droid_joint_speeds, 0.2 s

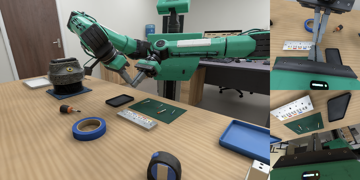R joints -59 141 55 86 152 -87 75, 562 -196 143, -46 41 -79, -67 -74 1, 4. L joints 97 10 -92 111 -133 64 -108, 541 -176 120, 59 -52 -61, -67 -74 -1, 4. Torso joints 461. Camera 1161 -59 315, -93 -17 -33, -17 98 -2

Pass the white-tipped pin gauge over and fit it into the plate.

[0.00, 0.00, 0.00, 0.00, 0.00, 0.00, 0.00, 1.00, 0.00, 0.00, 0.00, 0.00, 0.01, 0.00, 0.00, 0.83, 0.000]
